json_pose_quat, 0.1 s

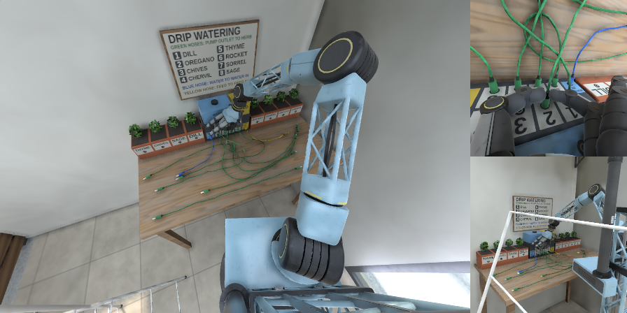R 747 241 899, 0 38 -92, -41 85 35, 4, tips 0 -17 158, 30 117 164, 0 11 159, -30 114 165. Base. Head -2 54. Camera 14 201 1605, 59 -2 -81, -3 -100 0
{"arm": {"position": [0.747, 0.241, 0.899], "rotation": [0.042, -0.203, 0.960, 0.189], "gripper": 0.004, "thumb": [0.000, -0.017, 0.158], "index": [0.030, 0.117, 0.164], "middle": [0.000, 0.011, 0.159], "ring": [-0.030, 0.114, 0.165]}, "base": [0.000, 0.000, 0.000], "head": [-0.028, 0.938]}

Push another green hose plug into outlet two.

{"arm": {"position": [0.739, 0.237, 0.900], "rotation": [0.041, -0.206, 0.959, 0.189], "gripper": 0.017, "thumb": [0.000, -0.022, 0.157], "index": [0.030, 0.122, 0.159], "middle": [0.000, 0.019, 0.160], "ring": [-0.030, 0.125, 0.157]}}
